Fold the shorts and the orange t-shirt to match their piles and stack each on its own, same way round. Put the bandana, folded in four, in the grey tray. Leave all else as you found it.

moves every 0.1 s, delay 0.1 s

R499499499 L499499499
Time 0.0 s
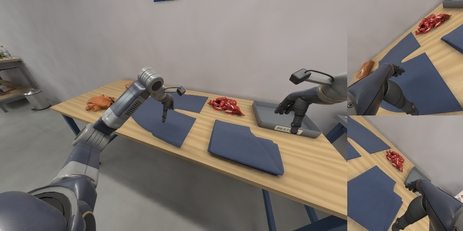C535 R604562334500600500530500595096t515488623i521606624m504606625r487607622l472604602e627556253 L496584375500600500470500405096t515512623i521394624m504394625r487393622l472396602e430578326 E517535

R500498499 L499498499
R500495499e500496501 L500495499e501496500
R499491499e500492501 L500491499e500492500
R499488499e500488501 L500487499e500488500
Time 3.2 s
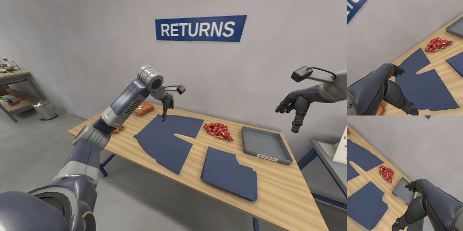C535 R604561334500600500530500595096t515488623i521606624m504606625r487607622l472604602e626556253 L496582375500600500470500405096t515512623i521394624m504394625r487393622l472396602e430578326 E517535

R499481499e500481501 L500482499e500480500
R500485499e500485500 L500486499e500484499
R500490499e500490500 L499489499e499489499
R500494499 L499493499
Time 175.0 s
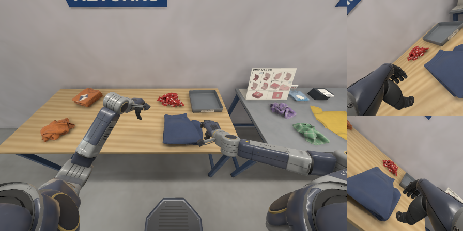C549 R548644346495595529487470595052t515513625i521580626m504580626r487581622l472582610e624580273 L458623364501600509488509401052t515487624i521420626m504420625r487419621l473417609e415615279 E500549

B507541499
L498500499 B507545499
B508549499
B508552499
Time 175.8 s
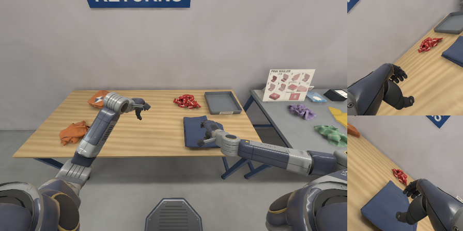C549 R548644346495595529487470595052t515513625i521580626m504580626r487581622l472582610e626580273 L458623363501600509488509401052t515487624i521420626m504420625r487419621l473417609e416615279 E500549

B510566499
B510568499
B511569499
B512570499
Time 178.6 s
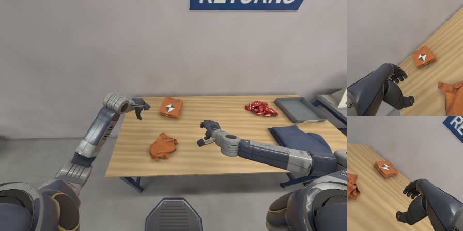C549 R548644346495595529487470595052t515513625i521580626m504580626r487581622l472582610e624580273 L458623363501600509488509401052t515487624i521420626m504420625r487419621l473417609e415615279 E500549

B501506500
hold
hold
R499499506497501500500 L499505500499500500500
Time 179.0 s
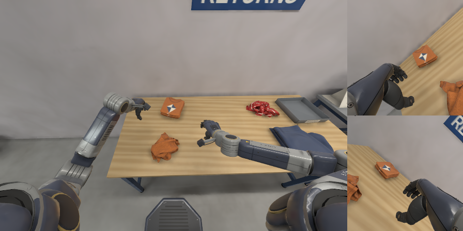C549 R548644346495595529487470595052t515513625i521580626m504580626r487581622l472582610e623580273 L458623363501600509488509401052t515487624i521420626m504420625r487419621l473417609e414615279 E500549

R496499515494501499500 L494513503
R492498525491502498500 L489522507498500500500
R490498531488503498500e479472544 L486528508496499501500
R489497534487503498500e474470544 L485530508496499501500
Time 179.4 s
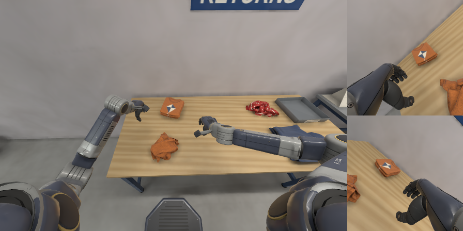C549 R546644354497598519489481598052t515513625i521580626m504580626r487581622l472582610e619575283 L455630366501600506488506401052t515487624i521420626m504420625r487419621l473417609e414616278 E500549

R490496533488503499500e472473538 L486528508497499500500
R491496525490502499500 L489522505498500500500
R494497517493502499500 L493515503498500501500
R497498508497501500500 L497508500
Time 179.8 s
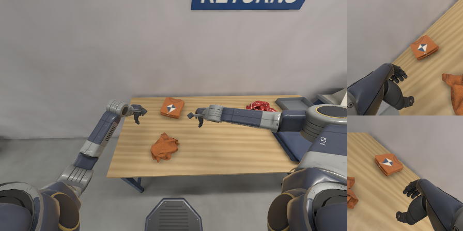C549 R542643366500600502492498600052t515513625i521580626m504580626r487581622l472582610e608564298 L450642368500600500489500401052t515487624i521420626m504420625r487419621l473417609e415617275 E500549

hold
hold
L500499499
hold
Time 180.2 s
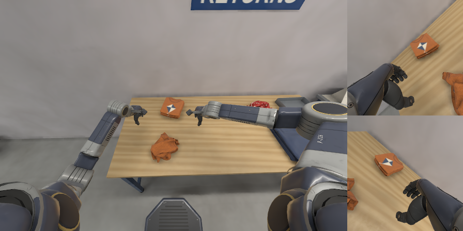C549 R542643367500600500493500600052t515513625i521580626m504580626r487581622l472582610e606563301 L449643369500600500489500401052t515487624i521420626m504420625r487419621l473417609e415617276 E500549

hold
R500501499 L500501499
R500507499e499507501 L500507499e499506501
R501516498e499515501 L500515498e499515501
R500522499e499522501 L500522499e500521501
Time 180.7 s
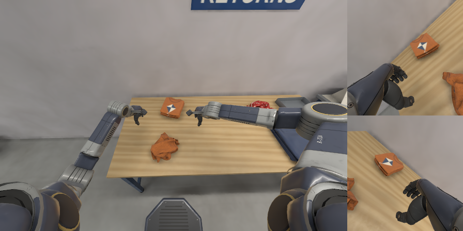C549 R542644367500600500493500600052t515513625i521580626m504580626r487581622l472582610e606563301 L449643369500600500489500401052t515487624i521420626m504420625r487419621l473417609e415617276 E500549

R500524499e498525501 L500525499e501522500
R500523499e499523501 L500523499e500521500
R500521499e499522501 L500520499e500520501
R500519499e499521501 L500519499e500520501
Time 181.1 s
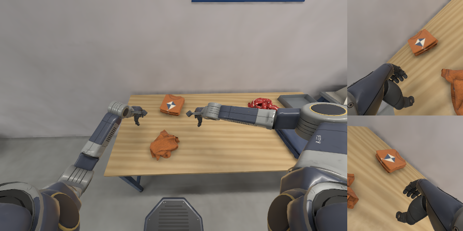C549 R542645367500600500493500600052t515513625i521580626m504580626r487581622l472582610e606564300 L449645369500600500489500401052t515487624i521420626m504420625r487419621l473417609e415618275 E500549

R500518498e499520501 L500518499e500519502
R500512499e499515501 L500513499e498517503
R500505499e499508501
R500500499
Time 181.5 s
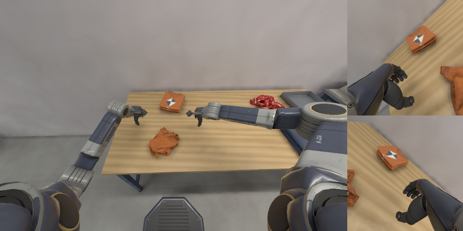C549 R542644367500600500493500600052t515513625i521580626m504580626r487581622l472582610e606563301 L449644369500600500489500401052t515487624i521420626m504420625r487419621l473417609e415617276 E500549

hold
hold
hold
R499501496500497500500 L500501496500503500500
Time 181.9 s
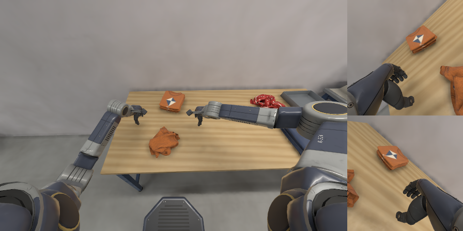C549 R542643367500600500493500600052t515513625i521580626m504580626r487581622l472582610e606563301 L449643369500600500489500401052t515487624i521420626m504420625r487419621l473417609e414617276 E500549

R497502492500494500500 L500502492500506500500
R496503488500490500500 L500503488500510500500
R495504485500487500500 L499504485500513500500
R495504484500486500500 L499505484500514499500
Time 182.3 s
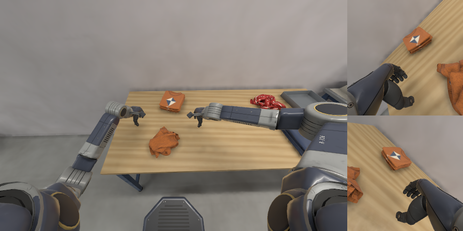C549 R541644365500600500484500599052t515513625i521580626m504580626r487581622l472582610e607563299 L449644366499600500481500402052t515487624i521420626m504420625r487419621l473417609e414618273 E500549

R494505484500486500500 L500505484500514499500
R494505485500486500500e501493499 L500505485500514500500
R494505485500486500500e502491499 L499505485500514500500
R495504485500486500500 L499505485500514500500
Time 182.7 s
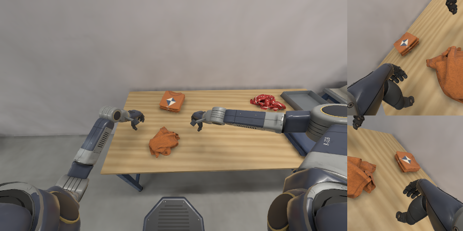C549 R538646358500600500464500593052t515513625i521580626m504580626r487581622l472582610e610561297 L449646360500600500460500408052t515487624i521420626m504420625r487419621l473417609e412620267 E500549

R495504484500486500500 L499505484500514500500
R495504484500487500500 L499504484500514500500
R494504485499487500500 L500505484500514500500e495498493
R494505485499486500500 L500505484500514500500
